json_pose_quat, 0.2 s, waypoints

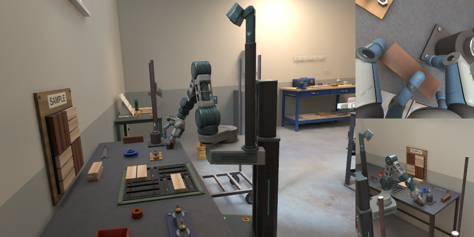R 414 -94 49, 45 3 -89, 6 -100 0, 156, tips 0 -88 158, 41 0 158, 0 87 157, 13 0 136. Base. Camera 98 1352 467, 18 -97 -19, -98 -17 -6
{"arm": {"position": [0.414, -0.094, 0.049], "rotation": [0.005, -0.972, -0.031, -0.234], "gripper": 0.156, "thumb": [0.000, -0.088, 0.158], "index": [0.041, 0.000, 0.158], "middle": [0.000, 0.087, 0.157], "ring": [0.013, 0.000, 0.136]}, "base": [0.000, 0.000, 0.000]}

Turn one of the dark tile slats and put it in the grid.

{"arm": {"position": [0.414, -0.093, 0.050], "rotation": [0.005, -0.972, -0.027, -0.234], "gripper": 0.126, "thumb": [0.000, -0.077, 0.157], "middle": [0.000, 0.072, 0.157]}, "base": [0.000, 0.000, -0.001]}
